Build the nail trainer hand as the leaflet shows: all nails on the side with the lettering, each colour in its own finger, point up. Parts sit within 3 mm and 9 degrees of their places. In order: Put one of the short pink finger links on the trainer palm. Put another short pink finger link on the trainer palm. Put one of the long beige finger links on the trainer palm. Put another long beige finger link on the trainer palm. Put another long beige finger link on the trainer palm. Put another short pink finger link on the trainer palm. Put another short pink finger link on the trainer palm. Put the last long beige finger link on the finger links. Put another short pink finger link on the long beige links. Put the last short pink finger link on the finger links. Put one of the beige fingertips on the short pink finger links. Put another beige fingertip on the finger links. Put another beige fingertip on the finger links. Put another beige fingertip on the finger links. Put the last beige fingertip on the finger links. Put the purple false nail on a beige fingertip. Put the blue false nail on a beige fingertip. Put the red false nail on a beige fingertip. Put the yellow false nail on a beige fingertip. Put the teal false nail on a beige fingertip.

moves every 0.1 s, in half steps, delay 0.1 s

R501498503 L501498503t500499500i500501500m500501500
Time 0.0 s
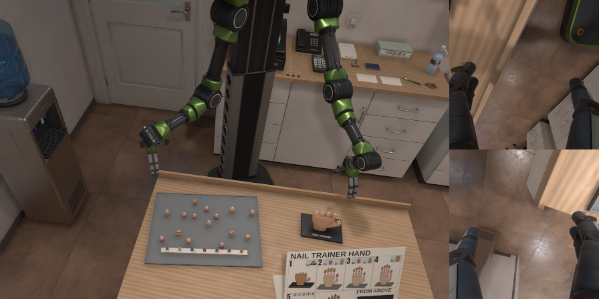C545 R435808534500600500529500404126t500425646i512574647m488574647e498744581 L659808509500600500471500596126t500575645i512426647m488426647e642721570

L501500498498500499500t500491500i500509500m500509500
L500500493496498499500t500488500i500512500m500512500
L492498487494496498500t500489500i500511500m500511500
L479496485497492501500t500489500i500511500m500511500
L456490482500486500500t500489500i500511500m500511500
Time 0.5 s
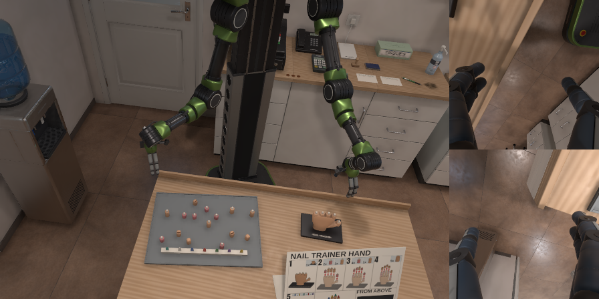C545 R435808534500600500529500404126t500425646i512574647m488574647e498744581 L659808507501600498470502595107t500563646i512439647m488439647e641720569

L434486476500478500500t500489500i500511500m500511500
L406480471500468500500t500489500i500511500m500511500
L381476469501460503500t500500499i500500499m500500499
L356470469501452503500t500492500i500506500m500506500
L339468469502446504500t500497500i500504500m500504500
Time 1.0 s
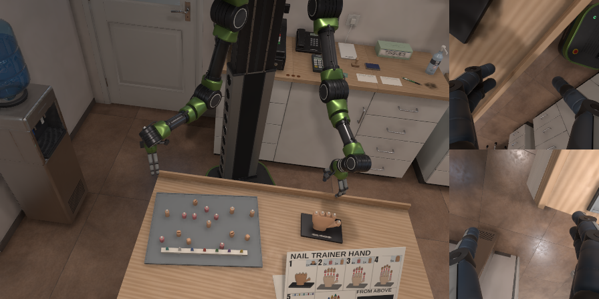C545 R435808534500600500529500404126t500425646i512574647m488574647e498744581 L644805501501600499453502588080t500549646i512452647m488452647e636719566

L328466471503442502500t500495500i500505500m500505500
L325466471501442503500t500492500i500506500m500506500
L323466475499440502500t500481498i500514499m500514499
L321466481499440502500t500495500i500505500m500505500
L319466487499440502500t500506500i500497500m500497500
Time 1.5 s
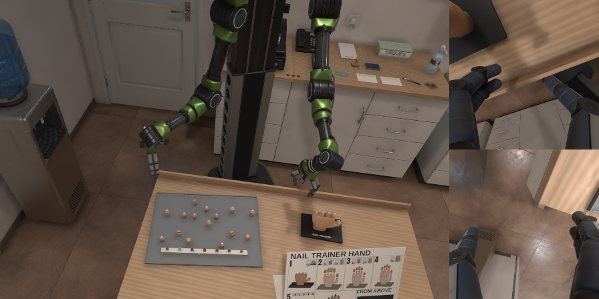C545 R435808534500600500529500404126t500425646i512574647m488574647e498744581 L603798493501600500418501558054t500534645i512463646m488463646e621720566

L319466491498440503500
L318466496498440503500
L317466500498438503500
L318466506499440502500
L320466511499440502500
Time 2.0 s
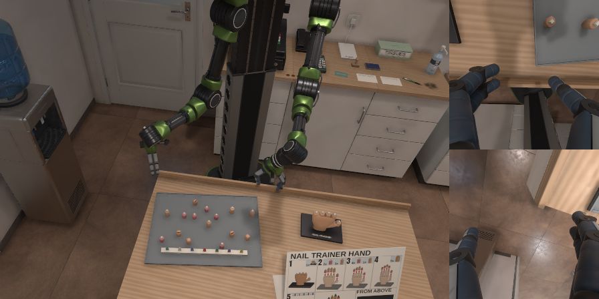C545 R435808534500600500529500404126t500425646i512574647m488574647e498744581 L563791490501600501401501516069t500544645i512458647m488458647e606721569

L328468517499444502500
L339470518496446502500
L360474520496454502500
L383478521497460501500
L412482522497470501500
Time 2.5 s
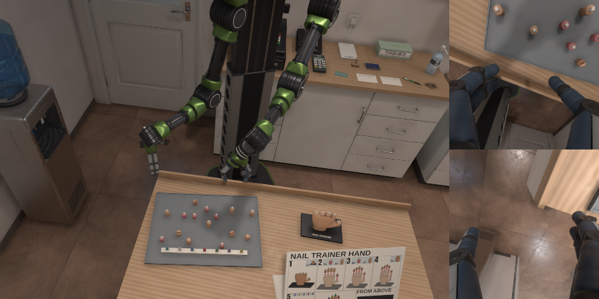C545 R435808534500600500529500404126t500425646i512574647m488574647e498744581 L528785493500600501403501476069t500544645i512458646m488458646e588716571

L435486521497478501500
L461490517499486502500
L479492512
hold
hold
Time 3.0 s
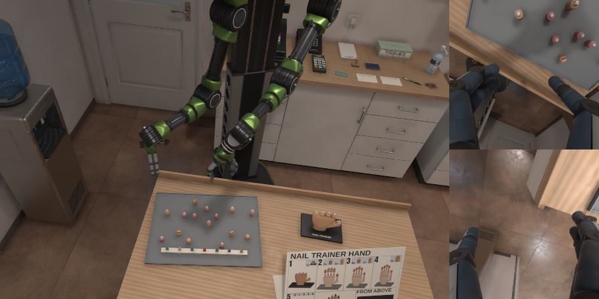C545 R435808534500600500529500404126t500425646i512574647m488574647e498744581 L516782496500600501407500463069t500544645i512458646m488458646e581713573

hold
hold
hold
hold
L503496507
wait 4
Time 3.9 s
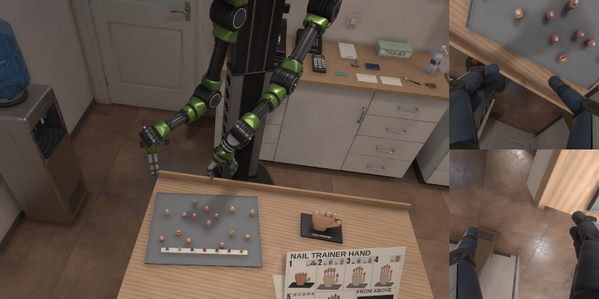C545 R435808534500600500529500404126t500425646i512574647m488574647e498744581 L516782496500600500407500463069t500544645i512458646m488458646e581714573

L505498503
B500500499
L508498503
L510498502500498500500 B501499497
L513498502 B501499496
L513498502 B501499495
L516498501500498500500 B501499495
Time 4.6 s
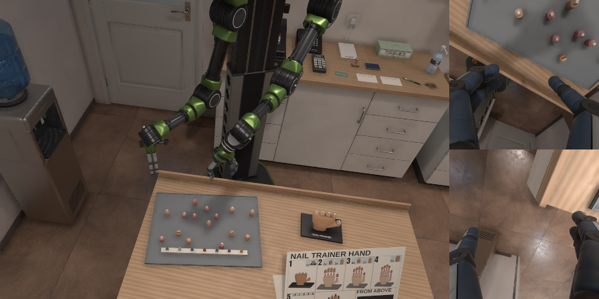C545 R434808534500600500528500404126t500425646i512574647m488574647e497744581 L516782496500600500407500463069t500544645i512458646m488458646e581715573

L518496503500496500500 B501498494
L520498502 B501498493
L522498503498496499500 B502498492
L526498501498496499500 B502498491
L529498500500496500500 B502498491
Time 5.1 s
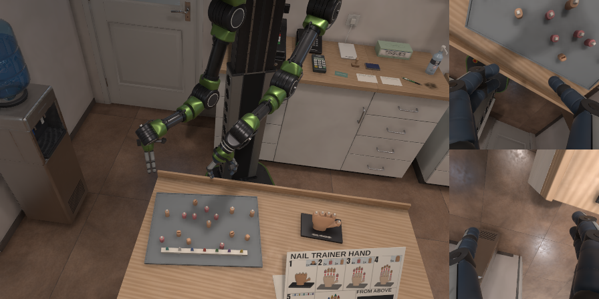C545 R431808537500600500526500403126t500425646i512574647m488574647e495744582 L515782496500600500407500463069t500544645i512458646m488458646e581717573

L532500500500494500500 B502497490
L533498501500494500500 B502497489
L536498501500494500500 B502497488
L538498502500494500500 B503497487
L540496501500494500500 B503497486
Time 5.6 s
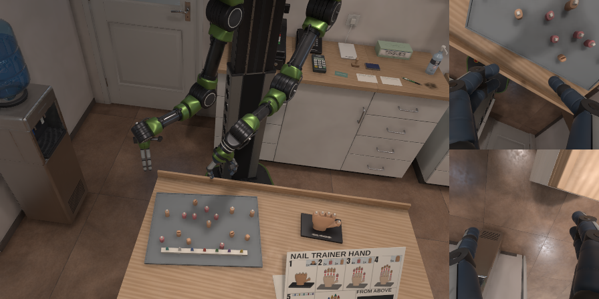C545 R426808540500600500522500402126t500425646i512574647m488574647e492744583 L516782496500600500407500463069t500544645i512458646m488458646e582722573

L542498500500492500500 B503496485
L544498499500492500500 B503496485
L546500500500492500500 B503496484
L548498501500492500500 B503496483
L550498501500492500500 B503496483
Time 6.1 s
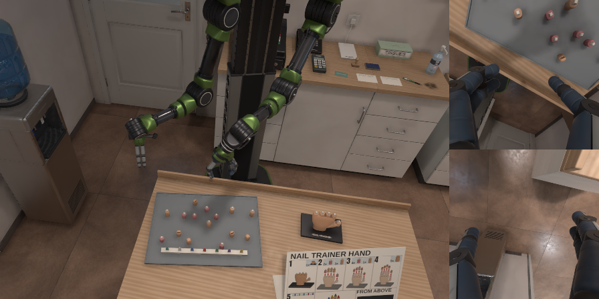C545 R420808546500600500516500401126t500425646i512574647m488574647e488744585 L515782496500600500407500463069t500544645i512458646m488458646e583727573

L552498499500492500500 B503496483
L554500499500492500500 B504495481
L557498498500490500500 B504495480
L557500498500490500500 B504495480
L559498499500490500500 B504495480
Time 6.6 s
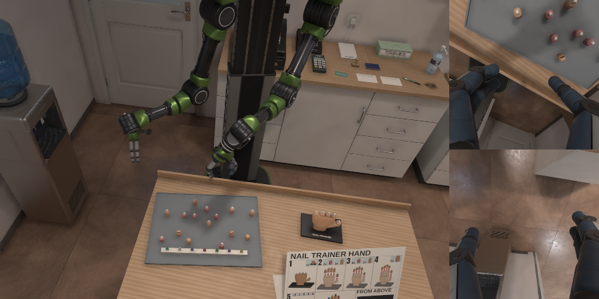C545 R412808554500600500510500400126t500425646i512574647m488574647e483744588 L515782496500600500407500464069t500544645i512458646m488458646e583732572

L560498500500490500500 B504495479
L563498500498490499500 B504495479
L564498498498490499500 B504494478
L564500498500490500500 B505494478
L564500498501488498500 B505494477
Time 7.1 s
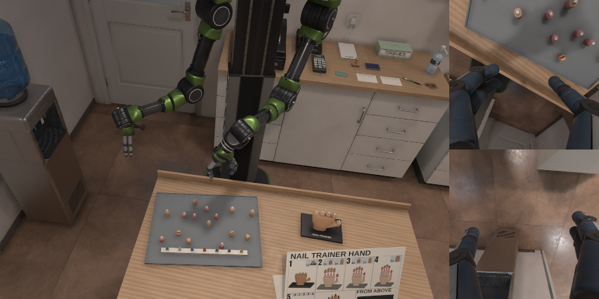C545 R404808563500600500502500400126t500425646i512574647m488574647e477744592 L515782496500600500407500464069t500544645i512458646m488458646e583736572

L567500498501488498500 B505494477
L570498497500488500500 B504494476
L570498497500488500500 B504494476
L570498500500488500500 B505494476
L572498501500488500500 B505494475
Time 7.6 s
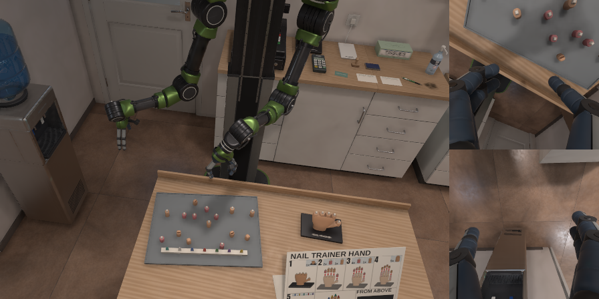C545 R395808574500600500493500400126t500425646i512574647m488574647e471744596 L515782496500600500407500463069t500544645i512458646m488458646e583740571

L573498497500488500500 B505494475
L573500497500488500500 B505494475
L573498497498488499500 B505494475
L574500498499488497500 B505493474
L576498499501488498500 B505493474
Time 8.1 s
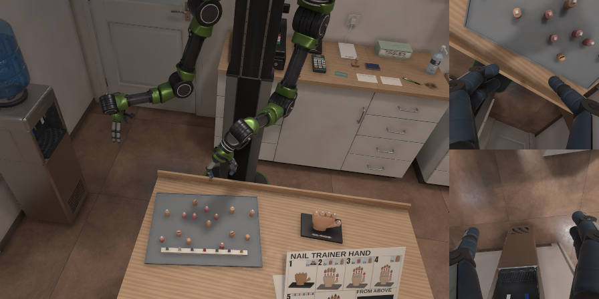C545 R388808586500600500484500401126t500425646i512574647m488574647e465744601 L515782496499600500407499463069t500544645i512458646m488458646e583744571

L574498498500488500500 B505493474
L574500498500488500500 B505494474
L577500497500488500500 B505494474
L577500497500486500500 B505494474
L577500497500486500500 B505493474
